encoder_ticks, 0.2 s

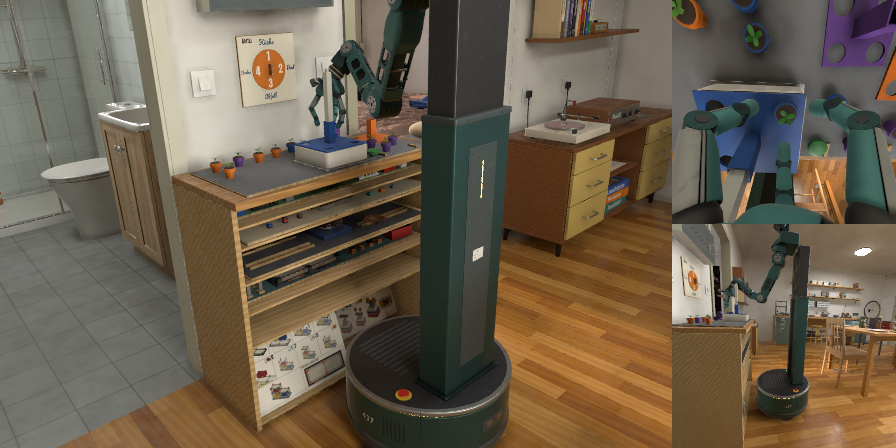R joints 17 19 109 44 -108 121, 491 -43 948, 9 1 -100, -47 -88 -5, 67, tips 0 -42 153, 36 21 152, -36 21 152. Torso joints 713. Base. Camera -976 1150 1307, 72 -59 -37, -65 -76 -4
2239,2269,3292,2545,819,3429,67,0,-42,153,36,21,152,-36,21,152,713,0,0,2048

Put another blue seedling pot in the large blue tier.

2215,2356,3160,2583,800,3383,68,0,-42,153,36,21,152,-37,21,152,713,0,0,2048
